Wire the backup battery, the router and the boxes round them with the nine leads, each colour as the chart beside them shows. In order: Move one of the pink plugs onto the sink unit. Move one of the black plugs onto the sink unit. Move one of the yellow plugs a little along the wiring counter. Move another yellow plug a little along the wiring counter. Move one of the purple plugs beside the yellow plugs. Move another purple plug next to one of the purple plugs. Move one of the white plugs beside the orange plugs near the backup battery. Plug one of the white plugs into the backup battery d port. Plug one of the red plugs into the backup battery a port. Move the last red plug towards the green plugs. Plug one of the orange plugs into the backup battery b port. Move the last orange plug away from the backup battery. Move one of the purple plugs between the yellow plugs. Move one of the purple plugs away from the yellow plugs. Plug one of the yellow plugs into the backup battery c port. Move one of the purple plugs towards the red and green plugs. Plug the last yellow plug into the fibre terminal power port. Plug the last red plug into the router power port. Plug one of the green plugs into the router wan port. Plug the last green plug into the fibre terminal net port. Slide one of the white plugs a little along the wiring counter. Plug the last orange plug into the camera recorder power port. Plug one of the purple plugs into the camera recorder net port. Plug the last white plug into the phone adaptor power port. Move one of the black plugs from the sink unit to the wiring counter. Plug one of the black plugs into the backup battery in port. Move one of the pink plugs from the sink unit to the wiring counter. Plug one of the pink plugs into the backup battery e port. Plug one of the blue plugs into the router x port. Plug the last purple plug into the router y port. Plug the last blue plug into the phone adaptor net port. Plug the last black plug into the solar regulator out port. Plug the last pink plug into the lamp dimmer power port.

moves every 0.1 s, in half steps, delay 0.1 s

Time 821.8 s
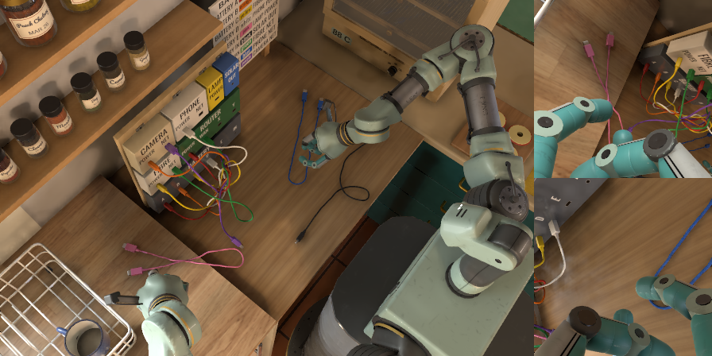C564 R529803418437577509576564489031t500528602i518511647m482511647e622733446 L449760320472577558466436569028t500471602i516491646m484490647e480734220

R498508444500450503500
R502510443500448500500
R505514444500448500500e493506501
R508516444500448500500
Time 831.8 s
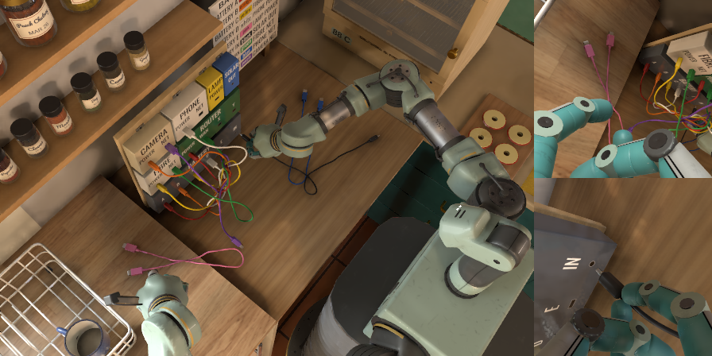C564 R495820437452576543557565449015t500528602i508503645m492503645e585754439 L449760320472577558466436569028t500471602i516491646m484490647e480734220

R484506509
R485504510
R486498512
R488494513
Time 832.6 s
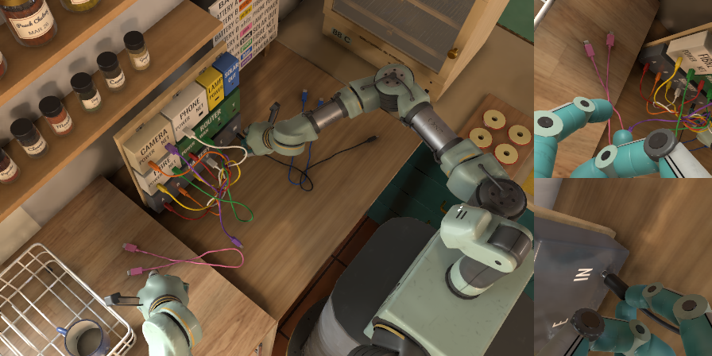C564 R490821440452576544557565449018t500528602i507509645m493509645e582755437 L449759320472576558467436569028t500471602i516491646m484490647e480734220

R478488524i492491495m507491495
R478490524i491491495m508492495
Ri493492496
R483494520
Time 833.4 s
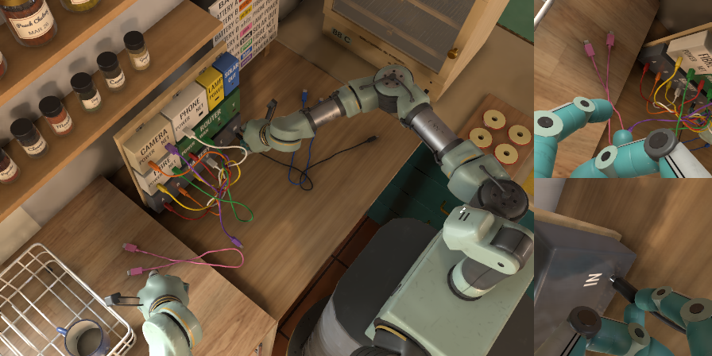C564 R489820440453577543557564449023t500527599i508514646m493514646e581755437 L449760320472577558466436569028t500471602i516491646m484490647e479734221

R513504494e508504504
Rt500501503i492494496
R507498499t500501501i492498497m508496496
Rt500500499
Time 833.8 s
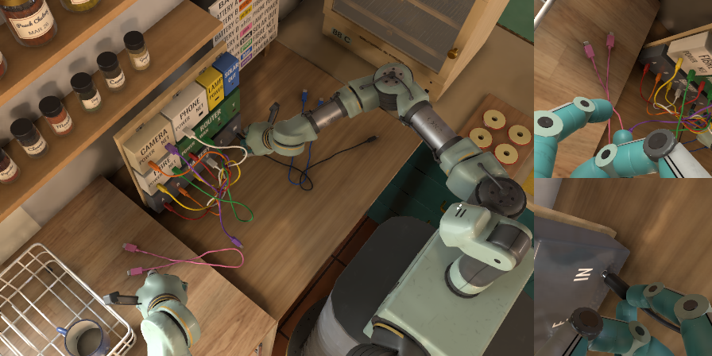C564 R490821439452576544556565449016t500528601i508507645m493507645e582755437 L449760320472577558466436569028t500471602i516491646m484490647e480734220

Rt500500499i493499497m508497496
Ri494498497
Ri494497497m508496496
hold
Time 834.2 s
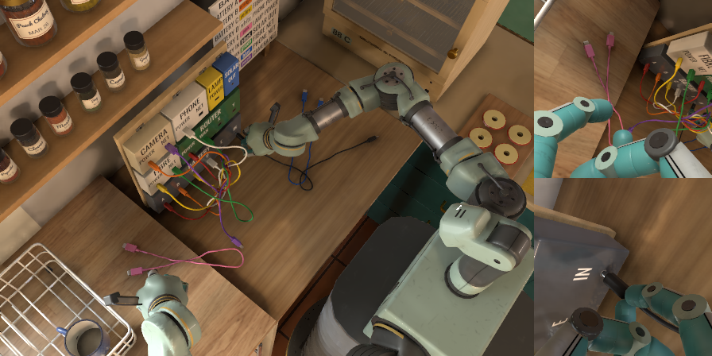C564 R490821439451576544556566449015t500528600i508506646m493506645e582755437 L449760320472577558466436569028t500471602i516491646m484490647e480734220

R501494502
R500492503
R495490504
R491488505
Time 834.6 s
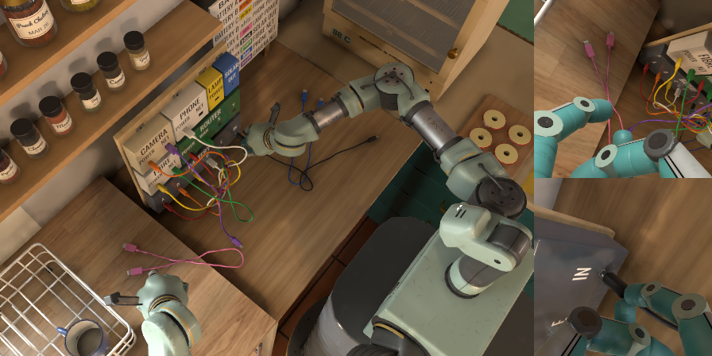C564 R491821439452576544556565449015t500528600i508506646m494506645e582754437 L449760320472577558466436569028t500471602i516491646m484490647e480734220

R487486506
R484486509
R482484510t500500499i493495497m507494496
R482484513i494493496m507492495
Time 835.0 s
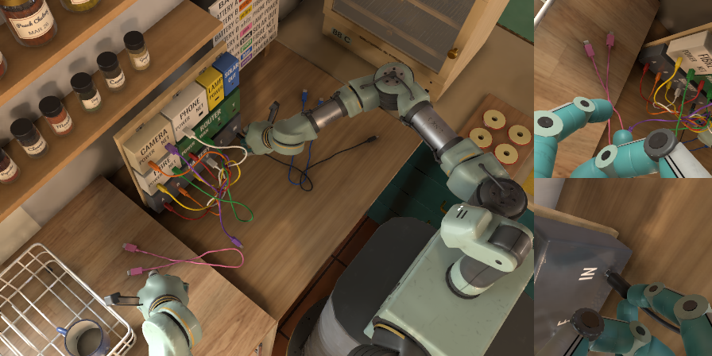C564 R490819439452576544556565449018t500528600i508509646m494508646e581754437 L449759320472577558467436569028t500471602i516491646m484490647e480734220

R486486517i494491496
R488488520t500500501
R491494523i494493497
R492498525t500500502m507491495
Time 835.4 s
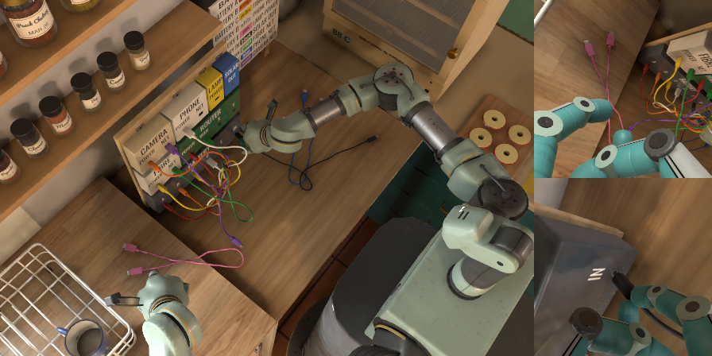C564 R489818440453577543557564449020t500528600i509512647m494510646e581753437 L449759320472577558467436569028t500471602i516491646m484490647e480734220

R491502523
R488506520
R486502512
R483498511
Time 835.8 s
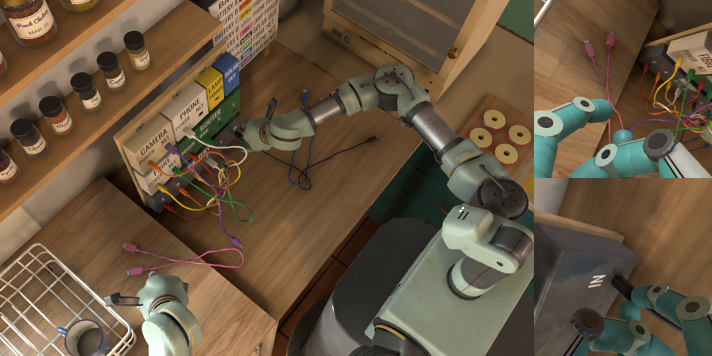C564 R489819441453577543557564449021t500528601i509512647m494511646e581754437 L449759320472577558466436569028t500471602i516491646m484490647e479734221

R482498515
R483496517
R483496517
R484498516
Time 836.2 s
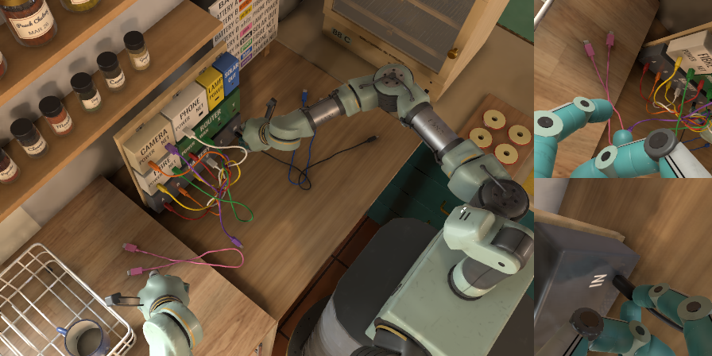C564 R488818441453577543557564448022t500528601i510513647m494512646e580754436 L450759320472576558467436569028t500471602i516491646m484490647e479734221

R493500511
R503504503
R512508498
R516510491
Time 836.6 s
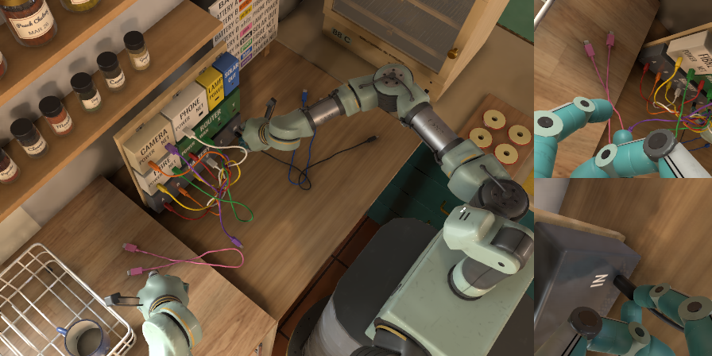C564 R488819441453577543557564449020t500528601i510512647m494510646e581754437 L449760320472577558466436569028t500471602i516491646m484490647e479734221

R515508493
Rt500500499
Rt500500498i495499498
hold
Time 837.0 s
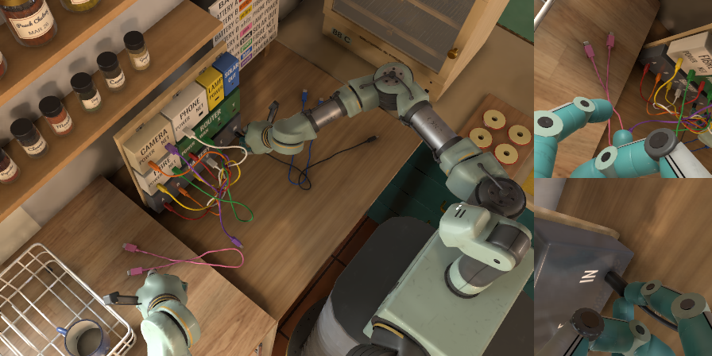C564 R490820440452576544556565449014t500528601i509504646m494503645e582755437 L449760320472577558466436569028t500471602i516491646m484490647e480734220

Ri496499498m506497496
Ri496499499
Rt500500501m506496497
hold
hold
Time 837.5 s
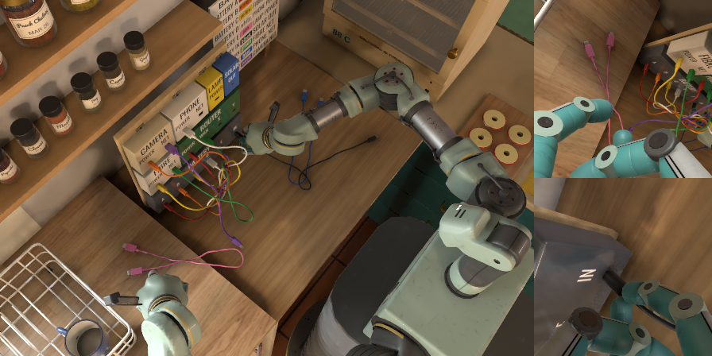C564 R490820440451576544556566449013t500528600i509503646m494501645e582755437 L449760320472577558466436569028t500471602i516491646m484490647e480734220

R504498502
hold
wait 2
Rt500500499i506503500m492505501
Ri507504500m493504500
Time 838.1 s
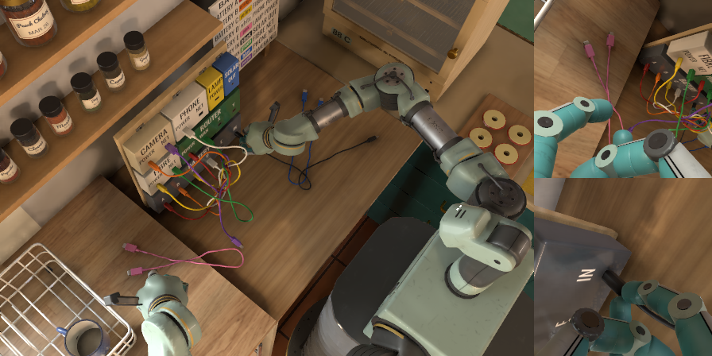C564 R490820440451576544556566449013t500528600i509503646m494501645e582755437 L449760320472577558466436569028t500471602i516491646m484490647e480734220

Ri507504500
Rt500500501i503502500m495504501
Ri499501501m499502502
Rt500500502i497500501
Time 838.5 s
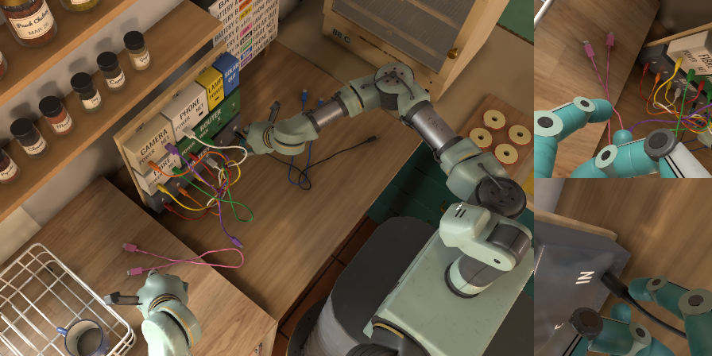C564 R490820440452576544556566449023t500528600i515506646m487505645e582755437 L449760320472577558466436569028t500471602i516491646m484490647e480734220

Rt500500502
Ri498500500m501500500
hold
hold
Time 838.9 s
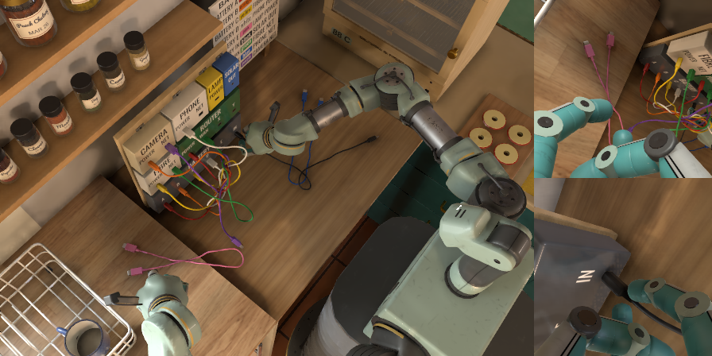C564 R490820440451576544556566449021t500528602i512507647m487506647e582755437 L449760320472577558466436569028t500471602i516491646m484490647e480734220

hold
Rt500500499
Rt500500498
Rt500500499
R506492498 L501498507500498500500
R509484495t500500501 L495502519500492500500
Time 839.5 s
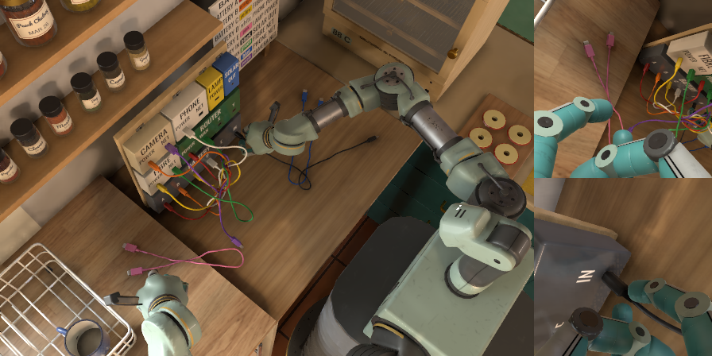C564 R490820440451576544556566449021t500528601i512507647m488506647e582755437 L449760320472577558466436569028t500471602i516491646m484490647e480734220

R518468490t500500501 L487512540500482500500
R527450485499498498500t500500501 L476524565500470500500
R544434481497492497500 L469540584498462501500
R564422480497482497500t500500498e559442526 L466558594498454501500
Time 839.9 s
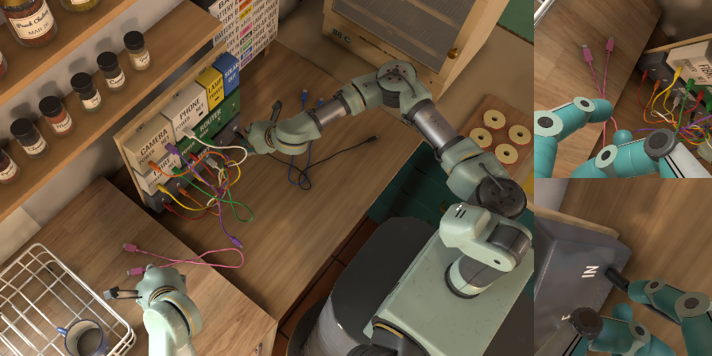C564 R493815438451576544557565450021t500528602i512507647m488506647e585750439 L446762327466577554459436565028t500471602i516491646m484490647e475731229

R588416486499474498500 L466572594500452503500
R607414491500466500500 L470584588501450502500
R622418496500460500500 L472594581501448502500
R629422501500458500500 L474602572501448502500
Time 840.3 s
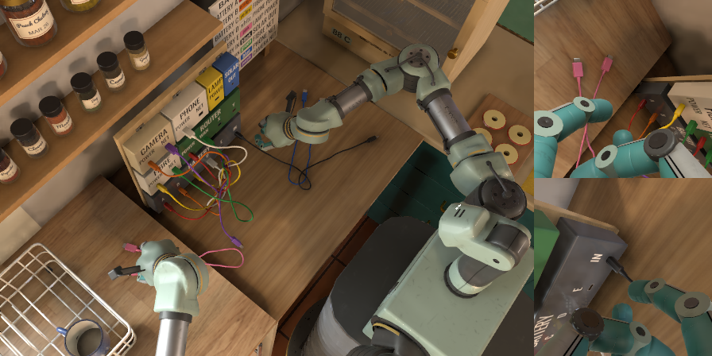C564 R506803436447576536564565458021t500528600i512507647m488506647e603741445 L439774341453577543444436553028t500471602i516491646m484490647e467731248

R630428506499458498500t500500501 L476610562501448502500
R624434508497458500500t500500502 L478614552501450502500
R607442507498464501500t500500502 L482614541501452502500
R582454504498472501500e612488490 L486606530500456503500
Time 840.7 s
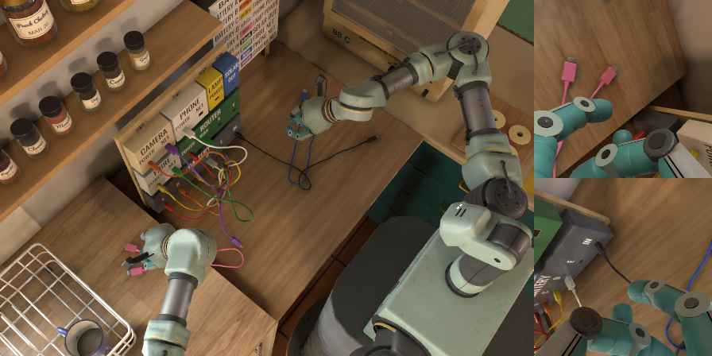C564 R526792436440577523572564473021t500528601i512507647m488506647e630737447 L435792351443577529431436535028t500471602i516491646m484490647e463738266

R554470502500482500500 L490588519500464503500
R528482500t500500498 L492564509501474502500
L494538502500484500500
R503496497500498500500 L499518498
